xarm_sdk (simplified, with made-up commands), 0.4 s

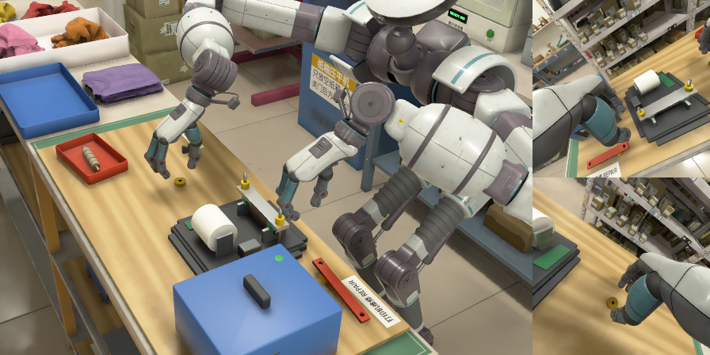R 751 -112 919, -1 -1 -100, 100 -3 -1, 50, tips 22 23 154, 30 93 155, 6 93 154. L 650 266 1016, -1 -7 -100, -100 3 1, 39, tips 22 -29 153, 30 -87 155, 6 -87 155. Base. Camera 1303 1100 1815, -46 -68 -57, -84 54 3
right.set_servo_cartesian([751.4, -112.4, 919.3, -179.5, 0.4, 88.1])
right.set_gripper_position(357)
right.move_thumb(21.5, 22.7, 153.5)
right.move_index(29.5, 93.3, 154.6)
right.move_middle(5.9, 92.9, 154.4)
left.set_servo_cartesian([649.8, 266.4, 1016.2, 179.6, -4.2, -91.8])
left.set_gripper_position(275)
left.move_thumb(21.5, -28.5, 153.2)
left.move_index(29.6, -87.4, 155.0)
left.move_middle(5.9, -87.5, 154.7)
base.move(0.0, 0.0, 0.0)

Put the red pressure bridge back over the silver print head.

right.set_servo_cartesian([751.3, -112.5, 919.7, -179.4, 0.5, 88.0])
right.set_gripper_position(355)
right.move_thumb(21.5, 22.9, 153.5)
right.move_index(29.5, 93.4, 154.6)
right.move_middle(5.9, 92.8, 154.4)
left.set_servo_cartesian([636.6, 357.7, 985.1, 180.1, -6.8, -91.0])
left.set_gripper_position(274)
left.move_thumb(21.0, -28.4, 153.2)
left.move_index(29.6, -87.2, 154.9)
left.move_middle(5.6, -87.8, 154.6)
base.move(0.0, -0.1, 0.0)
